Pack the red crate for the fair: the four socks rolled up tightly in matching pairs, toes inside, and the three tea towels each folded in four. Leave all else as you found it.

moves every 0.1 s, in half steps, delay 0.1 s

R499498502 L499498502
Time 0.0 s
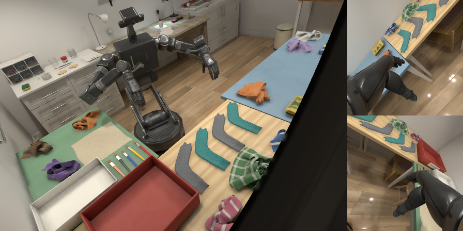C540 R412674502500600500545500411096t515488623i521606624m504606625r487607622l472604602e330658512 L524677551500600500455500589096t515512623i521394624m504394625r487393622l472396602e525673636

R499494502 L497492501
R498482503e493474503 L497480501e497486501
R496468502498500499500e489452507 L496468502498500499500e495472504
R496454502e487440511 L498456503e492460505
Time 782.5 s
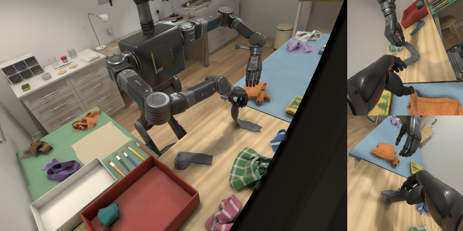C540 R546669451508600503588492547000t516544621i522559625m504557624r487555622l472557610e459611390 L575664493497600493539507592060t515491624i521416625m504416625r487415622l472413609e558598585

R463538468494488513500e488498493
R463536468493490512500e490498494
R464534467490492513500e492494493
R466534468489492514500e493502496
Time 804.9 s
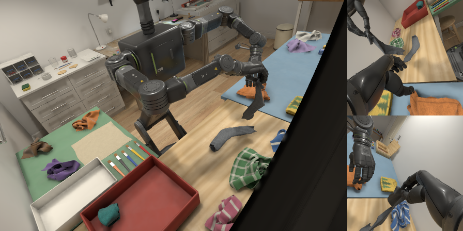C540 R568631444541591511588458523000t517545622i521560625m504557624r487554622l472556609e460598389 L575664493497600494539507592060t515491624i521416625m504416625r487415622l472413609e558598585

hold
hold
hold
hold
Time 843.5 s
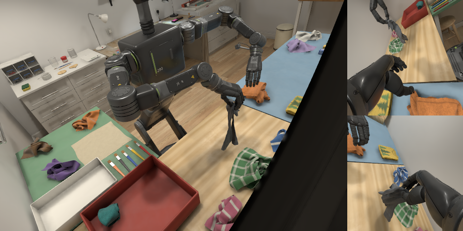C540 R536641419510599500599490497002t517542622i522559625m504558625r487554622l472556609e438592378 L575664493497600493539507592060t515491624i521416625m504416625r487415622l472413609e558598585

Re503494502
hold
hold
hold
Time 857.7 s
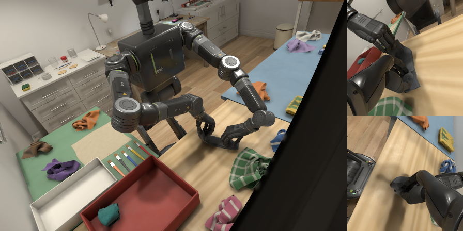C540 R499686427473595485583531546001t517541623i521558626m504556625r487551622l473552609e436603378 L535699418488599504595513471030t515476624i521430625m504430625r487430621l472428609e541626472

L514446508499486497500t500497500i500503500m500503500r500503500l500503500e561468539
L515444514500480500500e561466546
L520448521499472502500
L520456528499468502500
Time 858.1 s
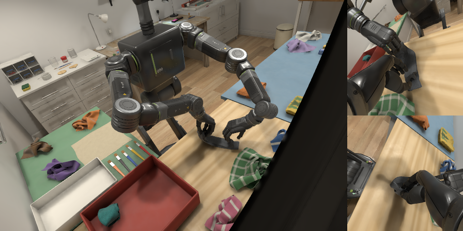C540 R499686427473595485583531546001t517541623i521558626m504556625r487551622l473552609e435603378 L537690419490599502598511481030t515476624i521431625m504431625r487430621l472428609e553620480

L521464536499466502500
L523466539498466503500
L525468543500464504500
L523470547500464504500e541482583
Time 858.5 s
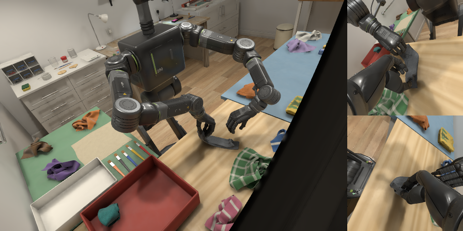C540 R499686427473595485583531546001t517541623i521558626m504556625r487551622l473552609e435603378 L542682425488599499599512505029t515475624i521431625m504431625r487430621l472428609e565616496

L521474550500466504500
L520476552500466504500
L518480551498466503500
L517484550498466503500
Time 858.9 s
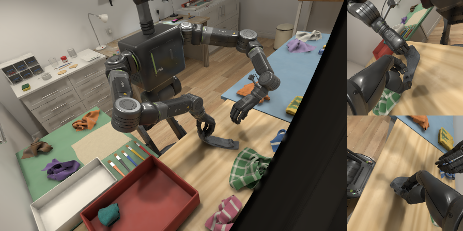C540 R499686427473595485583531546001t517541623i521558626m504556625r487551622l473552609e435603378 L547676435486599495594515530029t515475624i521431625m504431625r487430621l472428609e573613515

L513488548501466503500
L511490544501466503500t500498500i500502500m500503500r500502500l500503500
L504492540498468503500i500501500m500501500r500503500e502486571
L501496538495466504500t501493498i500504499m500502499
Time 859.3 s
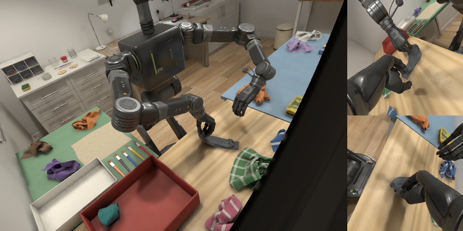C540 R499686427473595485583531546001t517541623i521558626m504556625r487551622l473552609e435603378 L550674445486599491583516553029t515475624i521431625m504431625r487431621l472428609e575611533

L498498538495466504500t500501500i500499500m500501500
L494498541495468504500t500495499i500503500m500502500
L492498540492468505500t499502501i500500501m500500501
L490498540492466505500t500497500i500502500m500501500
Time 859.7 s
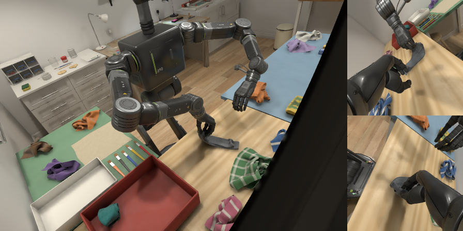C540 R499686427473595485583531546001t517541623i521558626m504556625r487551622l473552609e436603378 L550673453486598484567521571024t515472624i521433625m504434625r487433621l472431609e574609549

L486500543492466505500t501492498i500505499m500503499
L484498542492468505500t500501501i500499500m500500499
L481500543493468503500i500499500m500499500
L480500541493468503500
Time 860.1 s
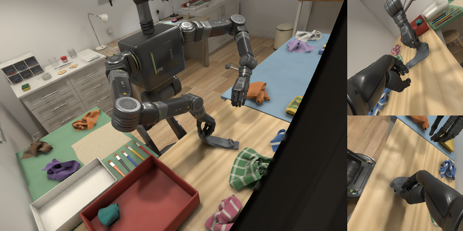C540 R500686427473595485583531546001t517541623i521558626m504556625r487551622l473552609e436603378 L548673461488596475547527584016t516467623i521437625m504436625r487433621l472431609e570607564

R498498499 L477498538493468503500i500499500
L478498533495472504500
L481498524495480504500
L485498517496486502500
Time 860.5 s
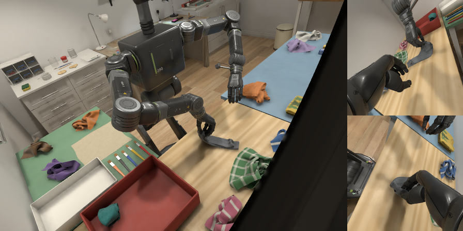C540 R500686427473595485583531546001t517541623i521558626m504556625r487551622l473552609e436603378 L544673469492595469526532591023t515472625i521434625m504434625r487433621l472431609e564603576

L490498508497492501500
L495498501
hold
hold
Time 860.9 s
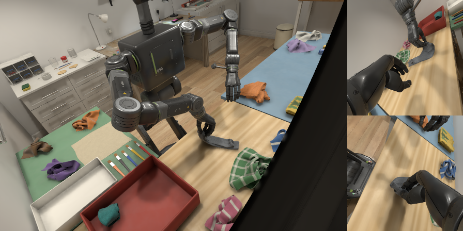C540 R500686427473595485583531546001t517541623i521558626m504556625r487551622l473552609e436603378 L543673472493594466519535592023t515472625i521434625m504434625r487433621l472431609e562603579

hold
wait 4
R498496499498500503500t500515494m500495498
R497494498495498509500t500516493i500487495
R497492498492498514500t500517493e532482510
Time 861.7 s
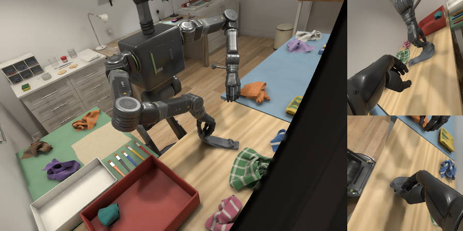C540 R499686427472595484583532546001t517541623i521558626m504556625r487551622l473552609e436603378 L543673472493594466520535592023t515472625i521434625m504434625r487433621l472431609e562603579

R497492498489498519500e543480514
R498494496488498523500e546482516
R497496498488498523500
R499494497487498522500
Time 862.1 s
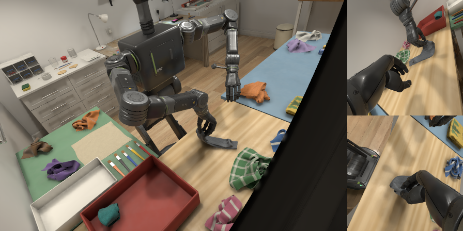C540 R499684426460589477577546544001t517541623i522558626m504556625r487551622l473552609e444599380 L543673472493594466519534592023t515472625i521434625m504434625r487433621l472431609e562603579

R498496499487498522500
R500498500487498522500
R500500500486498524500
R502502501486498524500
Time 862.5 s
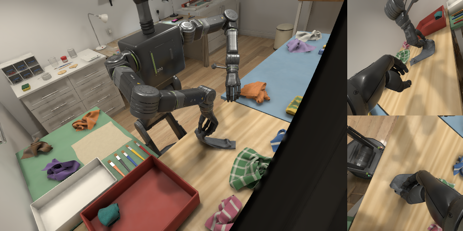C540 R498684426446578468567562540001t517541623i522558626m504556625r487551622l473552609e454597385 L543673472493594466519534592023t515472625i521434625m504434625r487433621l472431609e562603579

R501502503486500524500
R501504503487500522500
R501506503487500522500e547504538
R502506501488500521500
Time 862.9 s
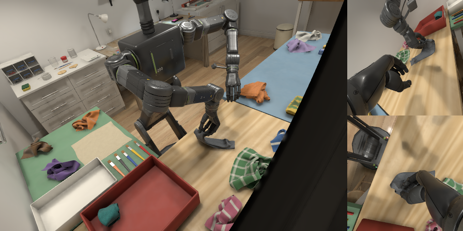C540 R498684426434564461555577533001t517541623i522557626m504555625r487551622l473552609e464598392 L543673472493594466519534592023t515472625i521434625m504434625r487433621l472431609e562603579

R502506501487498518500e530520527
R499506502492498514500 Le502496501
R499504502494500510500e512526514
hold
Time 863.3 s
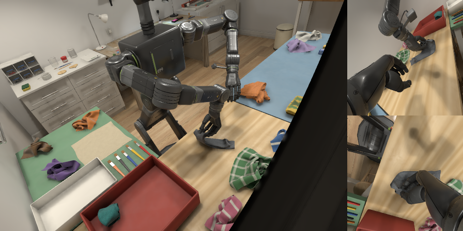C540 R499685426426551455543586527001t517541623i522557626m504555625r487551622l473552609e471602398 L543673472493594466519534592023t515472625i521434625m504434625r487433621l472431609e562603579

hold
hold
hold
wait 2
R497500498
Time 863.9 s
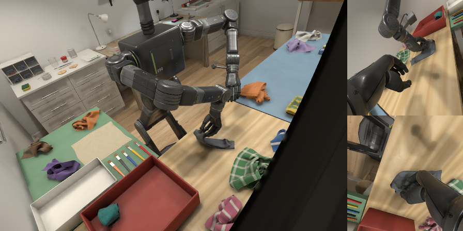C540 R499685426425549455542587525001t517541623i522557626m504555625r487551622l473552609e471604399 L543673472493594466520535592023t515472625i521434625m504434625r487433621l472431609e563602578

hold
R497500498
hold
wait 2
R499502497500504500500
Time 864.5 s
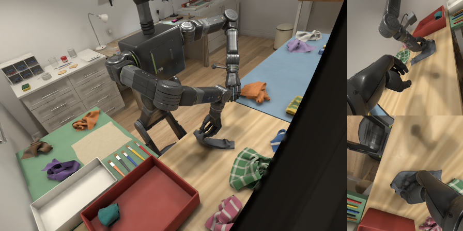C540 R499685426425549455542587525001t517541623i522557626m504555625r487551622l473552609e471604398 L543673472493594466520534592023t515472625i521434625m504434625r487433621l472431609e563602578

R502504497500510500500
R504508493500516500500
R507512492500520500500
R507514492500524500500
